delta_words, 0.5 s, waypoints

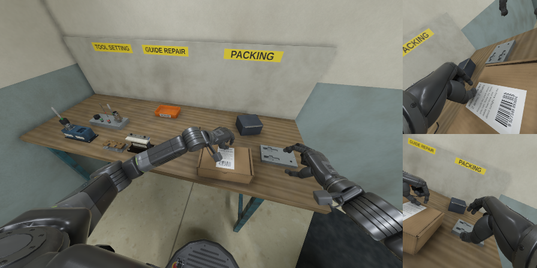R 315 409 287, -24 77 59, 15 -57 81, 59, tips 15 10 124, 24 84 126, 6 84 126, -10 41 66, -22 39 59. L 124 472 421, 35 91 24, -74 43 -52, 1, tips 18 -36 123, 16 -60 125, 6 -44 74, -10 -40 66, -21 -39 59. Base. Head 14 42. Camera 561, 0 69 73, 100 1 0

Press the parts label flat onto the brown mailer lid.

R right 0 tipaway 0 close 1t500500500i500500500m500500500r500500499l500500500 L left 1 up 6 away 2 tipaway 0 open 24t493522502i499490500m500500499r500500500l500499500 B500499500
